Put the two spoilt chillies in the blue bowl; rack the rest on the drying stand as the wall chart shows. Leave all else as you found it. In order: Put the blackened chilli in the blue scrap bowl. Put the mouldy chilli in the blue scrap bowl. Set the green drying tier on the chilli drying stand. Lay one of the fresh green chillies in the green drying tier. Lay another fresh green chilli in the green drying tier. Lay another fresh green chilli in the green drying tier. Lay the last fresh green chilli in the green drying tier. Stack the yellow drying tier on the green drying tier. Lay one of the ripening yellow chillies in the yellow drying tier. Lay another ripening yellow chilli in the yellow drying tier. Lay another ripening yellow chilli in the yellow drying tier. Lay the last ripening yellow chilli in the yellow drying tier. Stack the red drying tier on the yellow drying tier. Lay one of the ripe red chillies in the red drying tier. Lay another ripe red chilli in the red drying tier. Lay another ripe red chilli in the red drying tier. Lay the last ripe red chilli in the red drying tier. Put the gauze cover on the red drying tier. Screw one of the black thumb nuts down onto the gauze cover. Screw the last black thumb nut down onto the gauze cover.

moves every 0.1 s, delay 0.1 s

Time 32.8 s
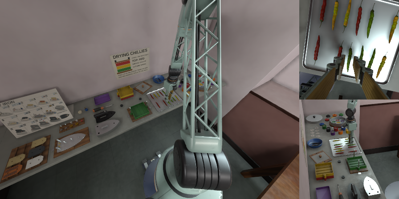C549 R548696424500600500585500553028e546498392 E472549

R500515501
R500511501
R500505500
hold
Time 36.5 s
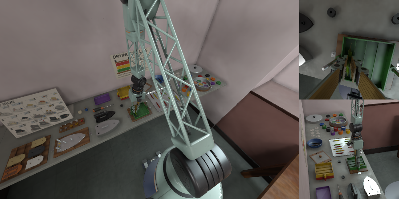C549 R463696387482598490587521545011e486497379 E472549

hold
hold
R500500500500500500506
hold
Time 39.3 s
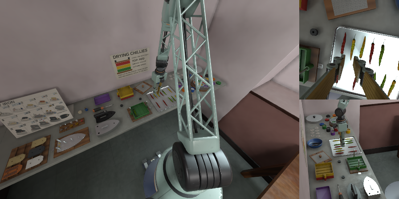C549 R520687439495600496586506551028e527496390 E472549

R539517536504499496500
R538517535
R531515529
R523510521502500498500
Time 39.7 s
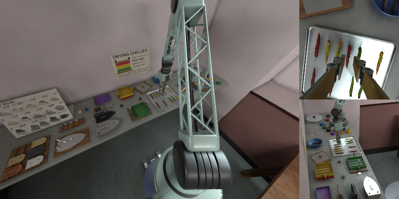C549 R536694454498600498586503552028e537506398 E472549

R512506512
hold
R500501500
hold
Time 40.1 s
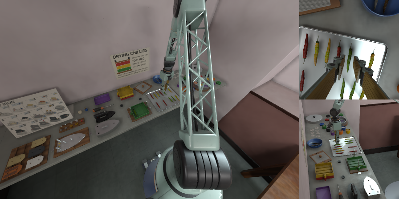C549 R541696459499600499586501552028e541510401 E472549

hold
hold
R500507500
R500513500
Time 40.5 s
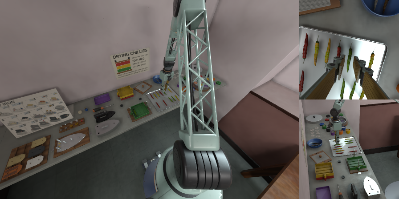C549 R541697459500600500586500552028e540510400 E472549

R500515501
R500511500
R500506500
hold
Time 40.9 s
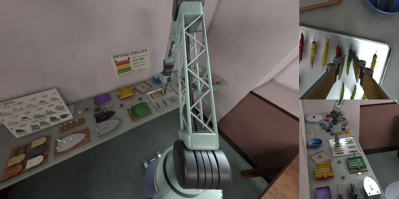C549 R541702459500600499586501552028e540514403 E472549

hold
R500500500500500500482
hold
hold
hold
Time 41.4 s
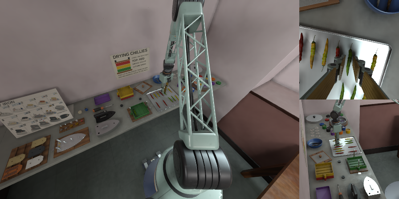C549 R541702459500600499586501552019e540514403 E472549

hold
R500500500500500500497
hold
hold
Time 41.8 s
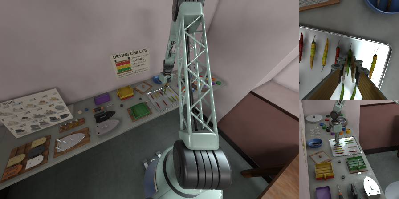C549 R541702459500600499586501552010e540514403 E472549

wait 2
R500489500
R499478499
R493465493501500499500
R486461486
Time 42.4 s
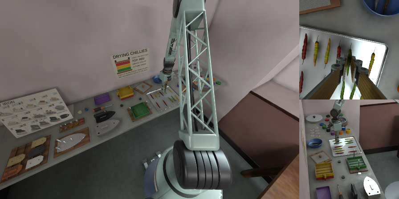C549 R540696458500600500586500552010e540510401 E472549

R478462477501501498500
R472470470501501497500
R467479466500501497500
R465484464500501497500
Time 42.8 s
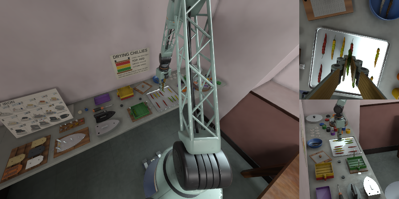C549 R530681448503600503586496551010e533495389 E472549

R465487463500501496500
R464488462501501496500
R465488462501502497500
R465488462500502497500
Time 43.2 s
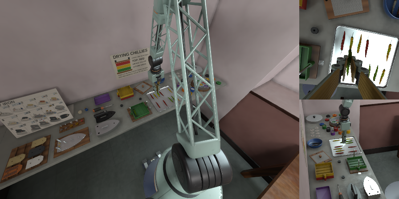C549 R515675431509599507587489549010e518485378 E472549

R465489462500501497500
R465489463500501496500
R465489463500501497500
R464490463500501497500
